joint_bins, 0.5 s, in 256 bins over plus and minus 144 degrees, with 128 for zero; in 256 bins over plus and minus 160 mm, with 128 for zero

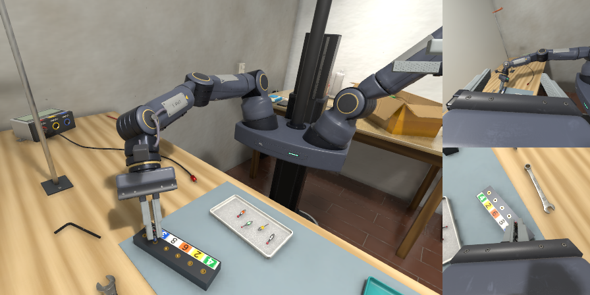R joints 5 84 54 22 136 -59 -51, 778 -44 47, 35 53 -77, 83 -55 0, 6. L joints 69 20 49 84 52 89 58, 456 280 389, 27 -96 -7, -92 -23 -32, 110. Torso joints 463. Camera 994 225 405, -77 -46 -45, -54 84 7

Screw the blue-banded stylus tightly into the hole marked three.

123 117 103 150 118 150 183 14 128 128 128 128 128 128 128 255 127
